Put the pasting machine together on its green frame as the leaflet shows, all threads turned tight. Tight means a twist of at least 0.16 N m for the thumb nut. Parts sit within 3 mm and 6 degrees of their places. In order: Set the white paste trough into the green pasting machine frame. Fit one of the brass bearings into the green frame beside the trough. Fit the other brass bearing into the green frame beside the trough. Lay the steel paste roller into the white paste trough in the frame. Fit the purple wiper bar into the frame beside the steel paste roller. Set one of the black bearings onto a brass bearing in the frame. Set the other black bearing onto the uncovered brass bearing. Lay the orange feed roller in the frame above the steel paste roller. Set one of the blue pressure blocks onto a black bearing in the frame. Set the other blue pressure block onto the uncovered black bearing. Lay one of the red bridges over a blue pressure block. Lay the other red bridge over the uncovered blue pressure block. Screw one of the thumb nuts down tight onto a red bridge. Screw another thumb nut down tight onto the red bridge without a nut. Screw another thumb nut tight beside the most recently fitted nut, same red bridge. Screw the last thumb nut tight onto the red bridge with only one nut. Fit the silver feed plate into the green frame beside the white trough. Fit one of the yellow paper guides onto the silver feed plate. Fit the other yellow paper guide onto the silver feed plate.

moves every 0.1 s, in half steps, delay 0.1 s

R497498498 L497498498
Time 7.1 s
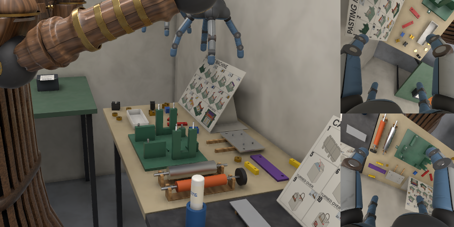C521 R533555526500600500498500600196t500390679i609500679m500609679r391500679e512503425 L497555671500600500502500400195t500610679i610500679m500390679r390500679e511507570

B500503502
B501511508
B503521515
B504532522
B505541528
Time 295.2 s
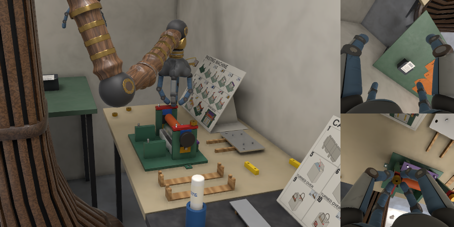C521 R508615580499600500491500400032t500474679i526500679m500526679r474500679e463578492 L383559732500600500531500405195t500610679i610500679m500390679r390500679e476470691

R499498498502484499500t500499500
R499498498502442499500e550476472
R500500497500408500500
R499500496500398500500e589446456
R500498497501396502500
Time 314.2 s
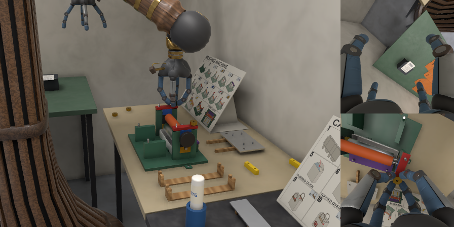C521 R507616580500600500523500597021t500480679i520500679m499520679r480500679e515533476 L383560732500600500531500405195t500610679i610500679m500390679r390500679e475470691

R497498497500584500500
R497496497500584500500
R497496497500592500500i484502491m499483491e452560503
R497498497499600498500
R497496497499604498500
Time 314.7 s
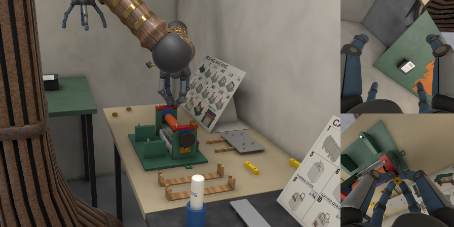C521 R508616580499600500585500553021t500480679i521500679m500520679r480500679e503547475 L383560732500600500531500405195t500610679i610500679m500390679r390500679e475470691

R497496497500604500500e432566517
R497498497500604497500
R497498497500604497500
R497496497499604498500e424558535
R497496497499602498500
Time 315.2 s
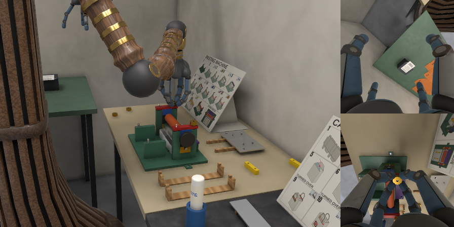C521 R507616580500600500585500447021t500480679i521501679m499520679r480500679e482566480 L383560732500600500531500405195t500610679i610500679m500390679r390500679e475470691

R497498497499602498500e423550546
R497496497499602498500t500506497i490501495m499489495r509500496
R497496497499596498500t500501499i498500499m500498499r502500499e432536549
R497498497500584497500t500499500i501500500m500501500r499500500e463518530
R497498497500550497500t500499500i501501500m500502500r499500500e491504511
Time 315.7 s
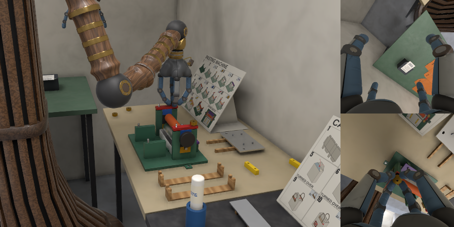C521 R507616580499600500505500400023t500478679i522500680m500521680r480500679e460580493 L383560732500600500531500405195t500610679i610500679m500390679r390500679e475470691

R500498497499516498500t500499500i501501500m499502500r498500500
Rt500498499i502501499m500503499r497500499
Rt500494499i506500499m500507499r494500499
Ri505500500m500506500
Rt500497500i503500500m500504500
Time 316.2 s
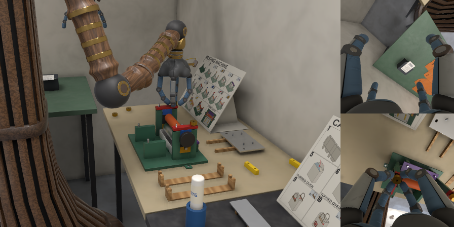C521 R508616580500600499491499400033t500473679i526500679m500526679r475500678e459580494 L383560732500600500531500405195t500610679i610500679m500390679r390500679e476470691

R497498497502490499500m500501500
R497498497502452499500e540482473
R500500497500416500500t500501500
R500500497500400503500e587452453
R497498497500398503500
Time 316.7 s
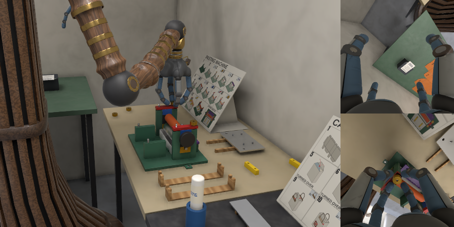C521 R507616580501600499535499406037t500472679i528500679m500528679r473500678e466577489 L383560732500600500531500405195t500610679i610500679m500390679r390500679e475470691

R499498496501398502500e585444460
R499498498501398502500
R499498498501398502500e583436473
R499498498501398502500
R499498496500400503500
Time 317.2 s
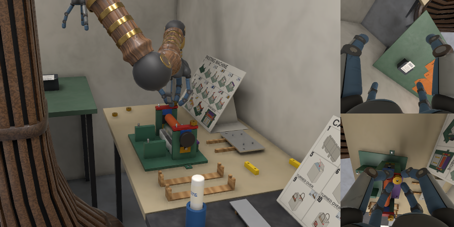C521 R507616580501600499595499468036t500472679i528500679m500528679r473500678e490561478 L383560732500600500531500405195t500610679i610500679m500390679r390500679e475470691

R497498497500400503500e569430490
R499498498501400502500
R500498497501400502500
R500498497500398503500e559428504
R500498497500398503500
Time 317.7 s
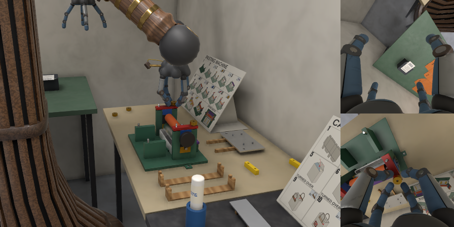C521 R507616580501600500573500569036t500472679i528500679m500528679r473500678e508542476 L383560732500600500531500405195t500610679i610500679m500390679r390500679e475470691

R499498498501400502500e550430512
R499498498501400502500
R499498496500400500500
R497498497500400500500e538432522
R499498498501400502500
